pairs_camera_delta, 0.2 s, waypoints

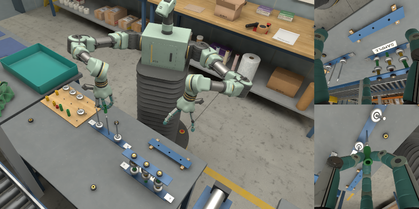R -274 9 1249, -5 71 70, 59 -54 59, 12, tips 0 -12 146, 13 8 146, -12 7 147. L 113 81 1212, -24 74 62, 79 52 -32, 142, tips 0 82 147, 71 -41 147, -71 -41 147. Base. Camera 1136, 5 -71 -70

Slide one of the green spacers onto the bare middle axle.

R: position x=-1 y=+15 z=+14 rotation rx=+0.0 ry=+0.1 rz=-0.1 grip=-12 thumb thumb_x=+0 thumb_y=+8 thumb_z=-4 index index_x=-12 index_y=-7 index_z=-6 middle middle_x=+12 middle_y=-5 middle_z=-6 | L: position x=+0 y=+0 z=+0 rotation rx=+0.0 ry=+0.1 rz=-0.1
